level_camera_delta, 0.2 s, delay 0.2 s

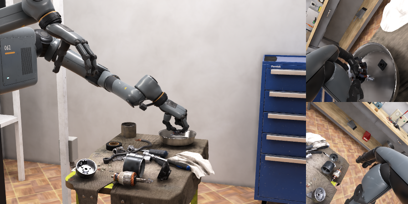R -225 141 1125, 0 100 0, 96 0 -28, 96, tips 17 -13 122, 29 106 124, 6 107 125, -18 107 121. L 101 433 1494, 14 95 28, -95 5 32, 1, tips 17 -33 107, 25 -56 110, 6 -45 63, -14 -43 57. Camera 477, 0 21 98, 100 0 0

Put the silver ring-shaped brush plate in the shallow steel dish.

R500500500 L500522501500500500499t502495499i499508495m500500500r500500500
